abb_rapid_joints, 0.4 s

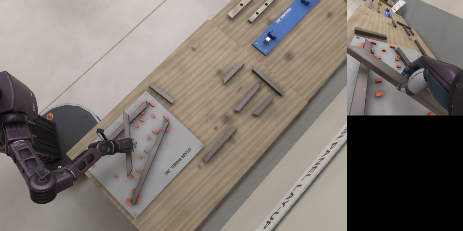R joints -35 123 9 120 -132 27 -85, 482 -282 941, 6 18 -98, 99 -14 4, 20, tips 13 22 104, 18 54 106, 3 54 105, -11 54 102, -23 52 91. Torso joints 632. Base. Camera 623 -559 2347, 7 24 -97, 96 -28 0
MoveAbsJ [-35.2,123.4,9.3,119.9,-132.3,26.9,-85.3], vmax, fine, tool0;
g_MoveTo 19.7;
Set_thumb [12.9,22.1,104.4];
Set_index [17.9,54.4,105.5];
Set_middle [3.3,54.4,105.5];
Set_ring [-10.5,54.2,102.3];
Set_little [-23.5,52.1,91.4];
Set_torso [632.1];
Set_base [0.0,0.0,0.0];

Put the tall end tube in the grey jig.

MoveAbsJ [-20.2,129.4,-21.8,116.0,-129.5,-6.6,-105.1], vmax, fine, tool0;
g_MoveTo 4.7;
Set_thumb [13.3,44.3,96.9];
Set_index [17.1,41.6,101.4];
Set_middle [3.6,48.6,102.8];
Set_ring [-10.8,51.9,101.6];
Set_little [-23.5,52.0,91.4];
